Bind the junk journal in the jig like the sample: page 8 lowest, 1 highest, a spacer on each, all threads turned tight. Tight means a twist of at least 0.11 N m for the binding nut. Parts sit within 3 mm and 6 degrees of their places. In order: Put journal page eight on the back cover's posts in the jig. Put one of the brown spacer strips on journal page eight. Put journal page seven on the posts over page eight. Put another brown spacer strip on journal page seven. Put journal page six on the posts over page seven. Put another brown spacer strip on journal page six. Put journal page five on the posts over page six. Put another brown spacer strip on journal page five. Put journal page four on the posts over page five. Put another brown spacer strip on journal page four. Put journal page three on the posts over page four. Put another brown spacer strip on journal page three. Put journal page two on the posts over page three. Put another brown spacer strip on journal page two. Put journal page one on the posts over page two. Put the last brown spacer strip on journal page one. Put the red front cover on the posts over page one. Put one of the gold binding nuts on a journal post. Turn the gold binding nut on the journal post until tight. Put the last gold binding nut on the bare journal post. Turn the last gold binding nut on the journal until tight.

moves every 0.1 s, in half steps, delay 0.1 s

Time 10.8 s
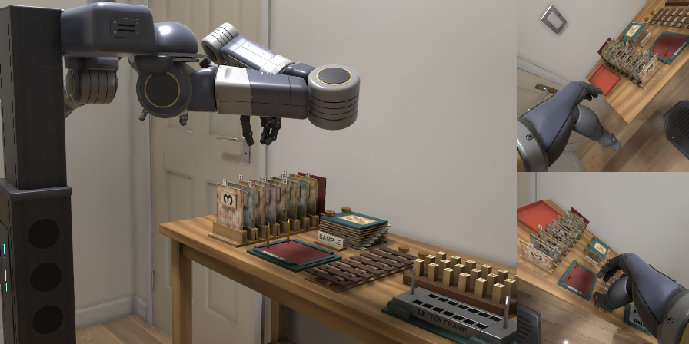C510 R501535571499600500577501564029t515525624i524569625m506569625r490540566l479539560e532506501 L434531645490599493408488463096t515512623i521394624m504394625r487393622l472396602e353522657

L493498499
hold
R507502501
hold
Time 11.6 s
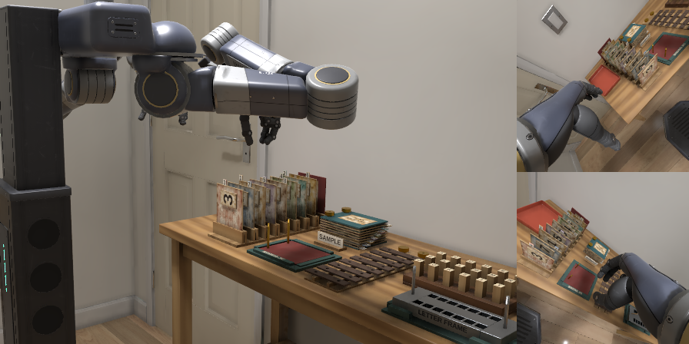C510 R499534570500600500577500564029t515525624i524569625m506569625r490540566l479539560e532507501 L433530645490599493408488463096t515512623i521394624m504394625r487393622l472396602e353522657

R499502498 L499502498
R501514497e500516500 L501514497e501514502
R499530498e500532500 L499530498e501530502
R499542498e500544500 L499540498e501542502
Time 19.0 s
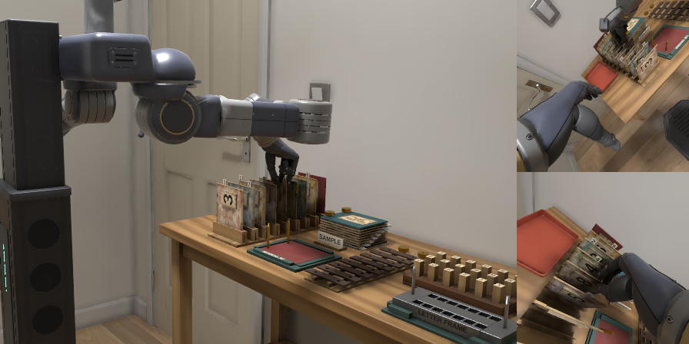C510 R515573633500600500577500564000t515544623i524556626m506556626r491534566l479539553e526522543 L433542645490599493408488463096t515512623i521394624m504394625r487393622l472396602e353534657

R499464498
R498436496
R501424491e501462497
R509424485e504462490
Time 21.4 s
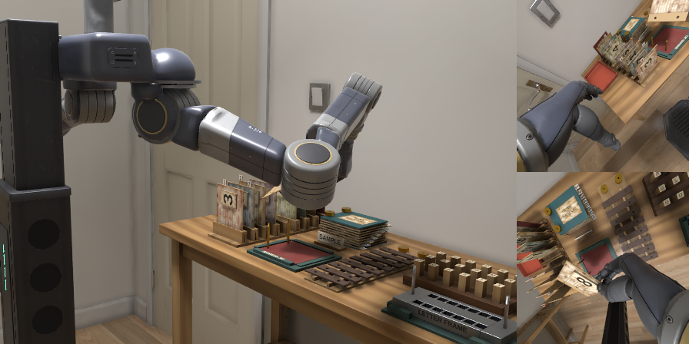C510 R530554569427542554548588497000t515544623i524556626m506556625r491534566l479539553e522538480 L433542645490599493408488463096t515512623i521394624m504394625r487393622l472396602e353534657

R486552487504534546500
R492552492503532542500
R496552495502526532500e463544490
R498552496502516521500e471534493
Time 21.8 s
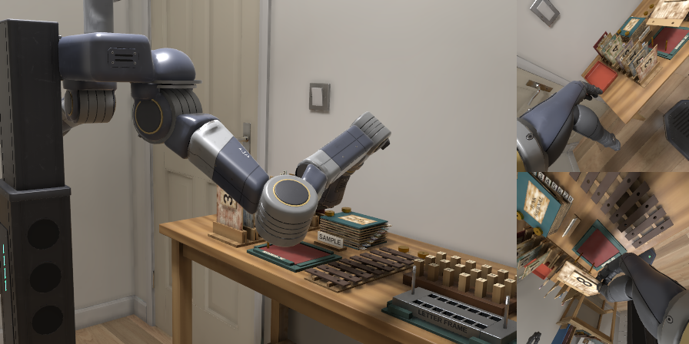C510 R528565568434516573514599491000t515544623i524556626m506556625r491534566l479539553e512553475 L433542645490599493408488463096t515512623i521394624m504394625r487393622l472396602e353534657

R499548498502508510500e480526500
R497542499
R499528498
R497516499
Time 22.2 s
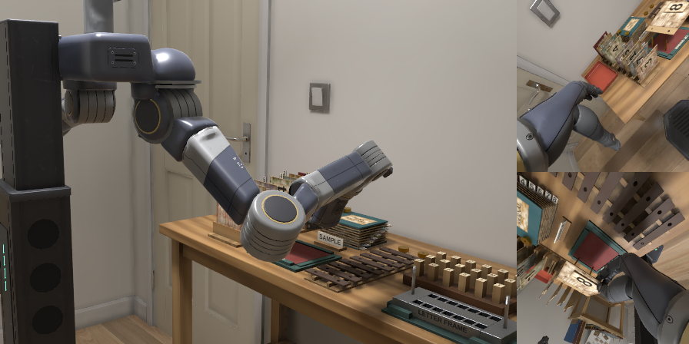C510 R528575567437511577507599492000t515544623i524556626m506556625r491534566l479539553e506560474 L433542645490599493408488463096t515512623i521394624m504394625r487393622l472396602e353534657

hold
hold
R499498498
hold
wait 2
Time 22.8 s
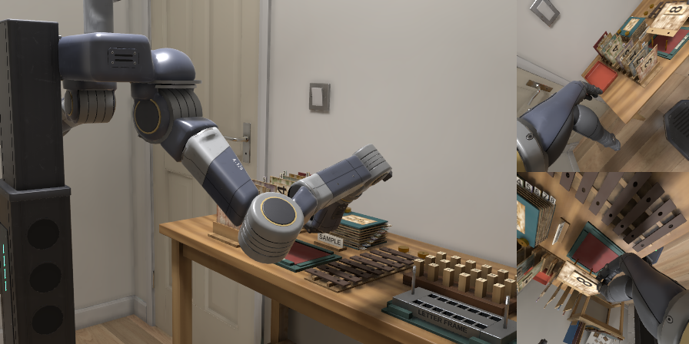C510 R528576567437511577507599492000t515544623i524556626m506556625r491534566l479539553e506560474 L433542645490599493408488463096t515512623i521394624m504394625r487393622l472396602e353534657

hold
hold
R498498501
hold
hold
R497500499
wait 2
R499500498499500498500
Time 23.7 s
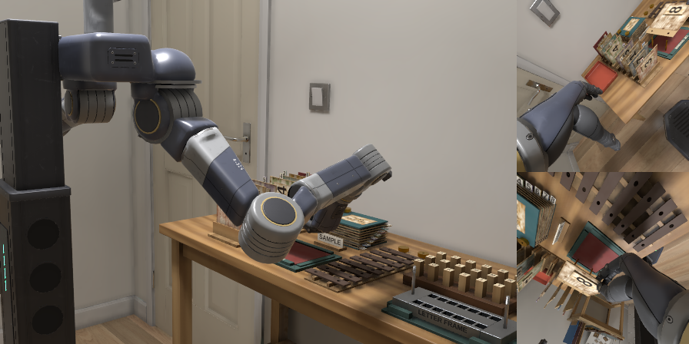C510 R528576568437511577507599492000t515544623i524556626m506556625r491534566l479539553e506560474 L433542645490599493408488463096t515512623i521394624m504394625r487393622l472396602e353534657

R499502498497502497500
R497504499496502495500
R497508499497502493500
R499514498498502494500
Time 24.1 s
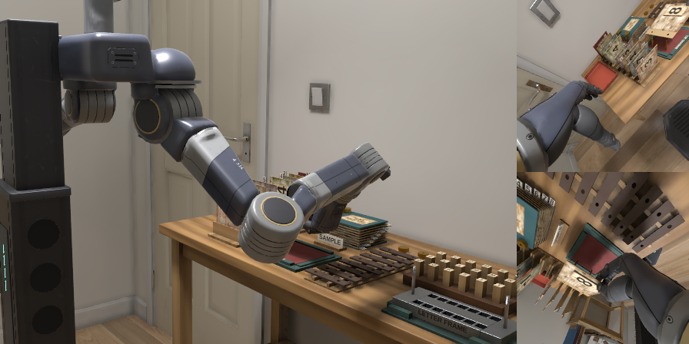C510 R528577568438515577510599489000t515544623i524556626m506556625r491534566l479539553e506560474 L433542645490599493408488463096t515512623i521394624m504394625r487393622l472396602e353534657

R497516499497500497500
R497518499
R498518501
R499516498
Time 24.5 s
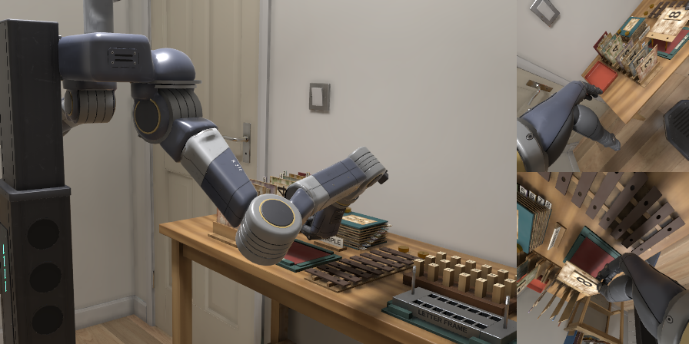C510 R528582568438517577512598488000t515544623i524556626m506556625r491534566l479539553e504561474 L433542645490599493408488463096t515512623i521394624m504394625r487393622l472396602e353534657

R499510498
R497508499
R497508499
R499508498
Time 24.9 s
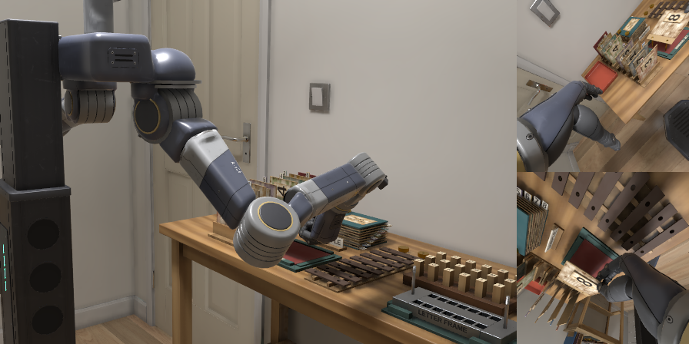C510 R528584568438518577512598487000t515544623i524556626m506556625r491534566l479539553e504562474 L433542645490599493408488463096t515512623i521394624m504394625r487393622l472396602e353534657

R499508498
R497510499
R498510501
R500510500499502498500
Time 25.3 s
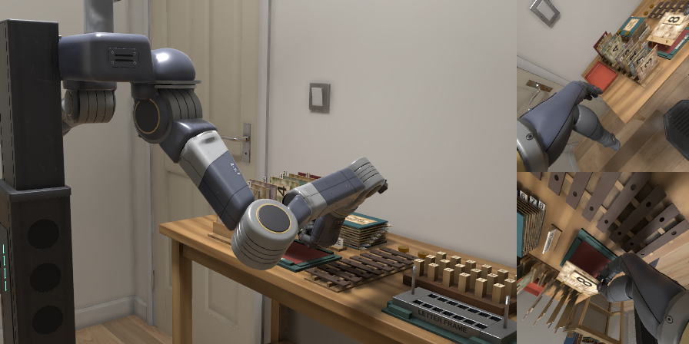C510 R528586568438517577512598488000t515544623i524556626m506556625r491534566l479539553e503563475 L433542645490599493408488463096t515512623i521394624m504394625r487393622l472396602e353534657

R499512498497502497500
R496516500495500493500
R496522502492500492500e504494498
R496526502491500493500
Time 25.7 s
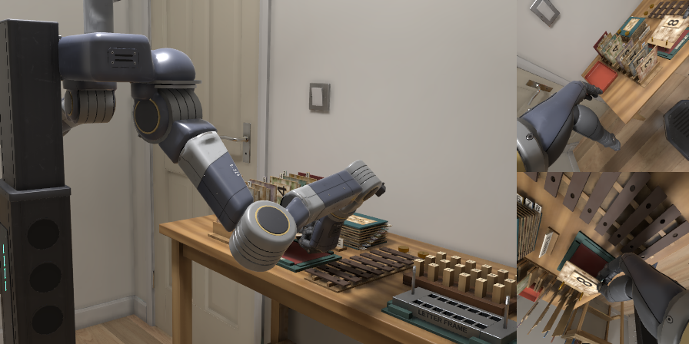C510 R528590568440523576516597484000t515544623i524556626m506556625r491534566l479539553e503563474 L433542645490599493408488463096t515512623i521394624m504394625r487393622l472396602e353534657

R496524502492500492500
R496516502496500495500
R497508499497500497500
hold
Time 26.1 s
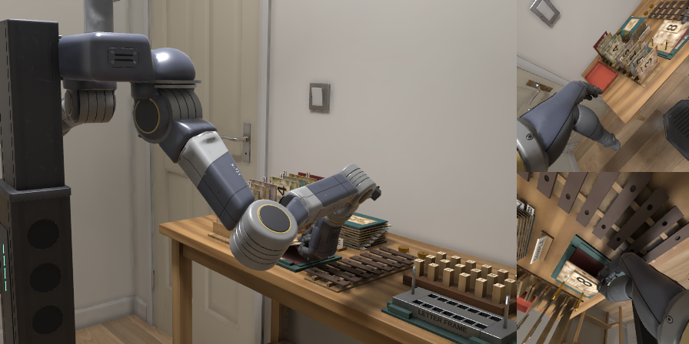C510 R527595568440528575519596480000t515544623i524556626m506556625r491534566l479539553e503563475 L433542645490599493408488463096t515512623i521394624m504394625r487393622l472396602e353534657

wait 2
Rt501513495i498493498m500492497r500499500
Rt500501500i500499500m500499500r500500501
R499498498497500497500t500498500i500501500m500501500r500501500
R500498500492500492500t500498499i500503499m500503499r500501500
R498496501486500488500t500497499i500504499m500504499
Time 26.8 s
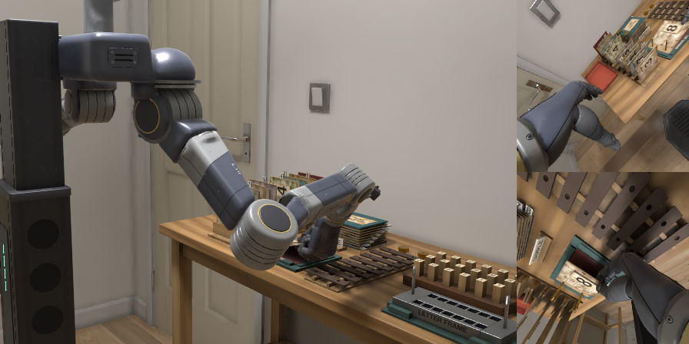C510 R527595568441530575521595478000t515542624i525557627m506557626r491534567l479539553e503563475 L433542645490599493408488463096t515512623i521394624m504394625r487393622l472396602e353534657

R497496499484500487500t500491501i500508500m500507500r500501500l500500502
R501496493484500487500t500485501i500510500m500511500r500503499
R510498487484500487500t500487501r499504500l500500504
R514502481490500491500r499504500
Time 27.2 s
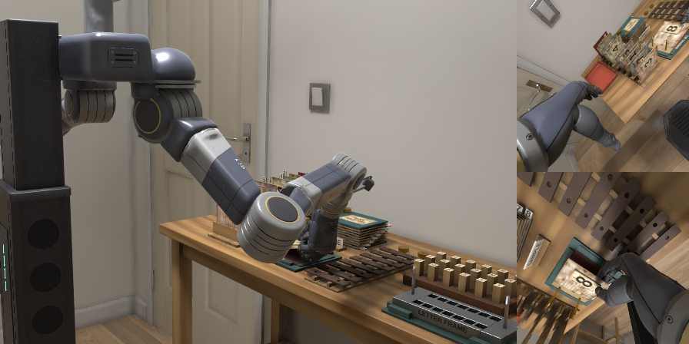C510 R528595567445545570530589466022t515530624i524567626m506567625r491537566l479539555e507558475 L433542645490599493408488463096t515512623i521394624m504394625r487393622l472396602e353534657

R515502479497498493500m500501500r500502500l500500503
R513492475503492488500i499500500m500499500r500501500e495488483
R510480476506484478500r500501500l500500502
R507468475508476466500t500499500
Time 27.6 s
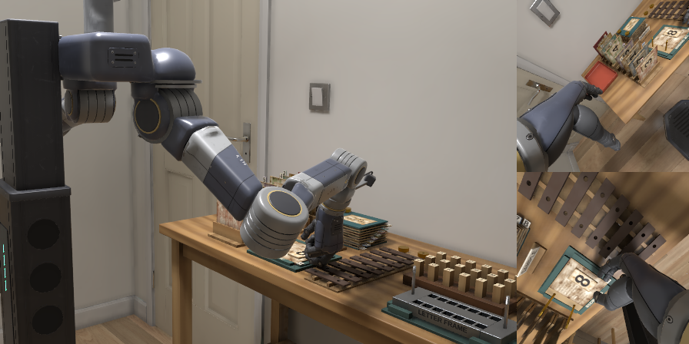C510 R531595563446550567537586465029t515526624i524569626m506570625r490539566l479539558e507557472 L433542645490599493408488463096t515512623i521394624m504394625r487393622l472396602e353534657

R504460474507472460500
R504470474505470456500
R504486474503468455500
R504494474498466455500e474490470
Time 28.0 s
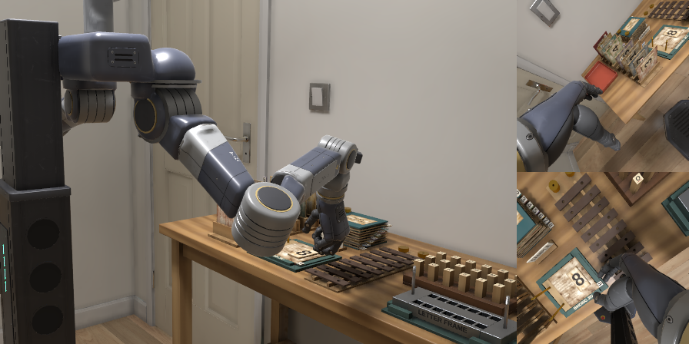C510 R533588558450563559566572480029t515525624i523569626m506569625r490540566l479539559e503554466 L433542645490599493408488463096t515512623i521394624m504394625r487393622l472396602e353534657

R504496474497466456500e474488470
R502496475495466457500e473490472
R502496475491466458500e474488474
R502496475489466459500e476484475
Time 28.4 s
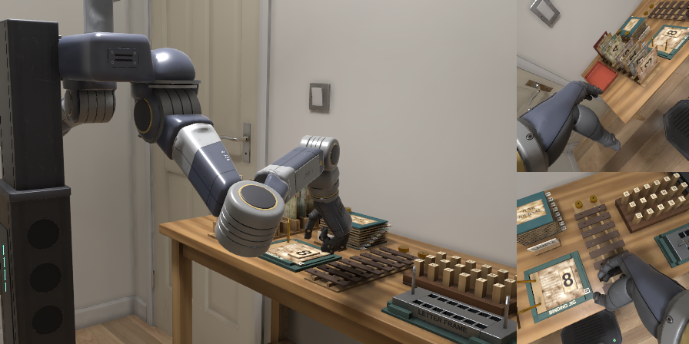C510 R535588552460580545589545499029t515525624i523569626m506569625r490540566l479539560e496552459 L433542645490599493408488463096t515512623i521394624m504394625r487393622l472396602e353534657

R502498475488464462500
R502498475484462463500
R503496477483460464500
R501498478483458466500
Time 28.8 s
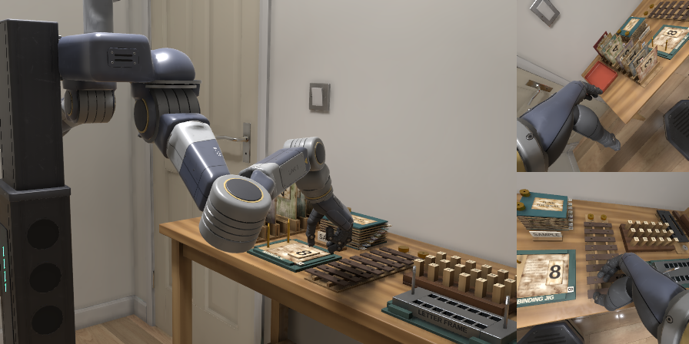C510 R536588546476593528596518523029t515525624i523569626m506569625r490540566l479539560e491548453 L433542645490599493408488463096t515512623i521394624m504394625r487393622l472396602e353534657

R501502476482456467500e482468477
R501518476481456471500
R501534478481460475500
R500536485487472484500
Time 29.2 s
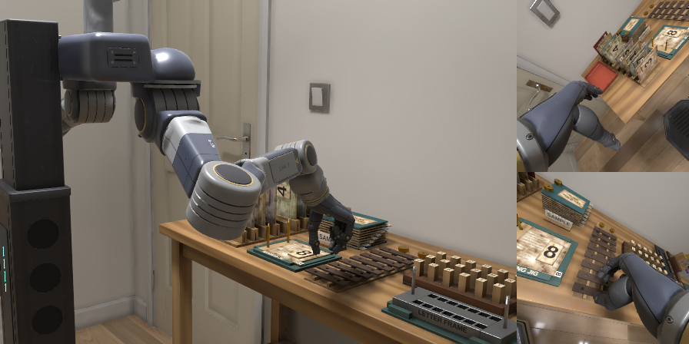C510 R537590540494599509585500552029t515525624i523569626m506569625r490540566l479539560e487542449 L433542645490599493408488463096t515512623i521394624m504394625r487393622l472396602e353534657

R499526492494484492500
R498514496498494496500
hold
hold
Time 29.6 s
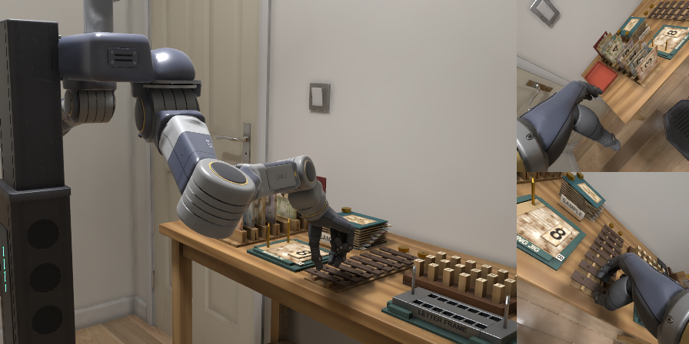C510 R538596538502600502577497564029t515525624i523569626m506569625r490540566l479539560e485542447 L433542645490599493408488463096t515512623i521394624m504394625r487393622l472396602e353534657

hold
hold
R498504501
R498510501
R497518499
